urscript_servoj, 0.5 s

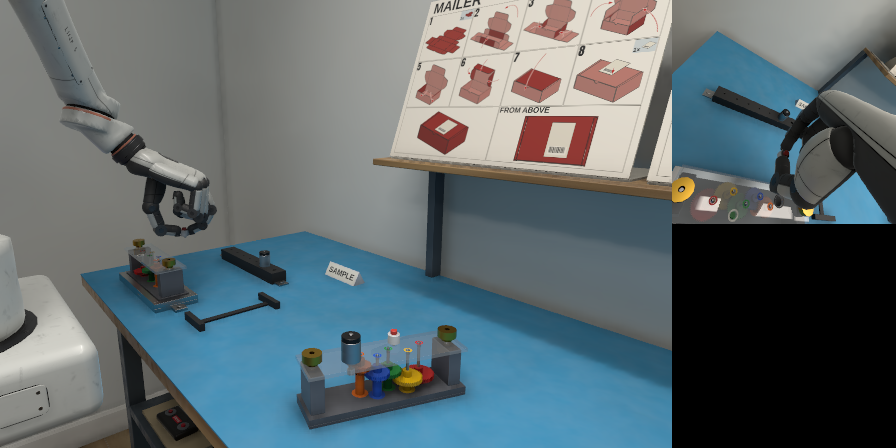R joints -56 16 122 -75 52 105, 455 345 110, 6 -1 -100, 96 -27 6, 2, tips 24 49 154, 26 80 157, 9 64 89, -14 60 80, -31 60 72. Torso joints 528. Base. Camera 93 -605 361, 61 76 -23, 78 -62 -1
servoj([-0.9730, 0.2863, 2.1378, -1.3006, 0.9011, 1.8255])
rq_move(251)
set_thumb([0.024, 0.049, 0.154])
set_index([0.026, 0.080, 0.157])
set_middle([0.009, 0.064, 0.089])
set_ring([-0.014, 0.060, 0.080])
set_little([-0.031, 0.060, 0.072])
set_torso([0.528])
set_base([0.000, 0.000, 0.0000])

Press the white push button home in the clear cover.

servoj([-1.1698, 0.3049, 2.1369, -1.2309, 1.0077, 1.8834])
rq_move(255)
set_thumb([0.025, 0.055, 0.151])
set_index([0.027, 0.073, 0.153])
set_middle([0.009, 0.063, 0.090])
set_ring([-0.014, 0.061, 0.079])
set_little([-0.030, 0.060, 0.073])
set_base([0.000, 0.000, 0.0002])
